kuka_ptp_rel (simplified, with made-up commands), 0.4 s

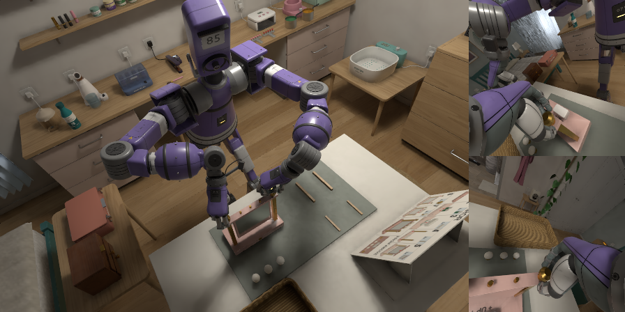R joints 136 58 -113 125 62 -90 107, 474 -252 247, -1 0 -100, 77 -63 0, 29, tips 15 24 124, 24 69 126, 6 69 125, -10 41 59. L joints 112 13 -86 67 122 -81 -70, 489 -62 246, 1 1 -100, 55 84 1, 30, tips 15 -24 124, 24 -69 126, 6 -69 125, -10 -42 60. Torso joints 459. Base. Camera 935 -371 1087, -60 26 -75, 55 82 -15

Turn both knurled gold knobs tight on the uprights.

R: PTP_REL {A1 0.57, A2 13.69, A3 0.67, A4 -0.51, A5 5.23, A6 26.31, A7 -49.04}
R: GRIP(30.0)
R: SET_index({index_x -0.1, index_y 1.3, index_z -0.2})
R: SET_middle({middle_x 1.0, middle_y 0.8, middle_z 0.0})
R: SET_ring({ring_x 0.1, ring_y -0.7, ring_z 2.8})
L: PTP_REL {A1 8.58, A2 10.86, A3 -11.75, A4 24.11, A5 -16.63, A6 28.49, A7 52.92}
L: GRIP(30.9)
L: SET_ring({ring_x 0.0, ring_y 0.9, ring_z 3.2})
SET_torso({t1 -0.9})
